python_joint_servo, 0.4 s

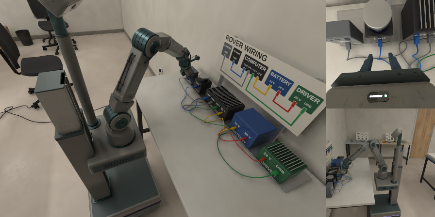R joints -9 23 19 101 -30 39 47, 601 203 915, 42 -1 -91, -1 -100 0, 46. Torso joints 385. Base. Camera 21 -631 1540, 31 67 -67, 92 -38 4
arm.servo_j([-0.163, 0.398, 0.338, 1.757, -0.525, 0.675, 0.814])
arm.gripper.move(0.046)
torso.move(0.385)
base.move(0.000, 0.000, 0.000)

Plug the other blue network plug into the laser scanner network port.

arm.servo_j([-0.152, 0.155, 0.391, 1.906, -0.402, 0.756, 0.781])
arm.gripper.move(0.059)
